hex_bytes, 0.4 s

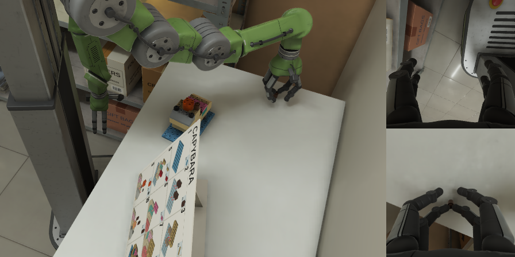R 327 969 900, 2 99 -13, -99 0 -15, 26, tips 18 -21 147, 18 21 147, -18 10 143, -18 -10 143. L -288 1331 1084, -9 99 12, 8 13 -99, 126, tips 18 74 147, 18 -74 147, -18 -74 147, -18 74 147. Base. Camera 1815, 5 79 61, 100 -6 0

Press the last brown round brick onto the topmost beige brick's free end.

889A185E976B7F6CBEC9D800800800800800800800800800800800800800800800800800800000800800800800800800800800800800800800800800800
